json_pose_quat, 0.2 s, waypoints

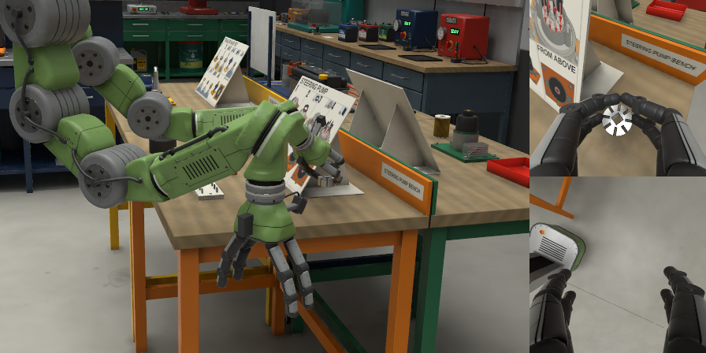R 385 -507 105, 1 0 -100, 52 -86 1, 126, tips 18 -74 147, 18 74 147, -18 74 147, -18 -74 147. L 764 158 90, 64 41 -64, 54 -84 0, 0, tips 18 10 141, 18 -4 138, -18 -28 146, -18 28 146. Base. Camera 73 -1491 589, 29 92 -28, 96 -29 2
{"right": {"position": [0.385, -0.507, 0.105], "rotation": [0.002, 0.963, 0.268, 0.004], "gripper": 0.126, "thumb": [0.018, -0.074, 0.147], "index": [0.018, 0.074, 0.147], "middle": [-0.018, 0.074, 0.147], "ring": [-0.018, -0.074, 0.147]}, "left": {"position": [0.764, 0.158, 0.090], "rotation": [0.117, -0.870, -0.256, -0.405], "gripper": 0.000, "thumb": [0.018, 0.010, 0.141], "index": [0.018, -0.004, 0.138], "middle": [-0.018, -0.028, 0.146], "ring": [-0.018, 0.028, 0.146]}, "base": [0.000, 0.000, 0.000]}

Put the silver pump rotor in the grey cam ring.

{"right": {"position": [0.385, -0.507, 0.106], "rotation": [0.003, 0.963, 0.268, 0.004]}, "left": {"position": [0.748, 0.186, 0.133], "rotation": [0.127, -0.865, -0.274, -0.402], "gripper": 0.001, "thumb": [0.018, 0.012, 0.142], "index": [0.018, -0.006, 0.140], "middle": [-0.018, -0.003, 0.138], "ring": [-0.018, 0.003, 0.138]}}
